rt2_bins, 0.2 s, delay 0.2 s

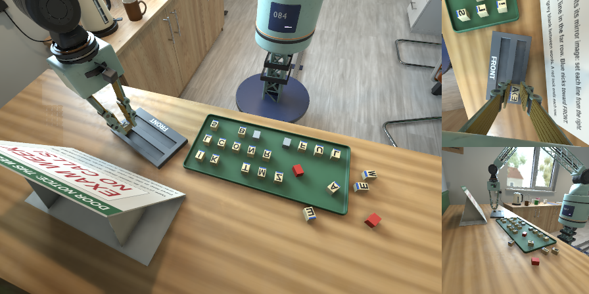R 867 -342 78, 0 1 -100, 95 -33 -1, 27. Camera 1179 107 592, -51 -23 -83, -33 94 -5

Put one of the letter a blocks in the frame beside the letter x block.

0 128 128 127 128 128 128 230
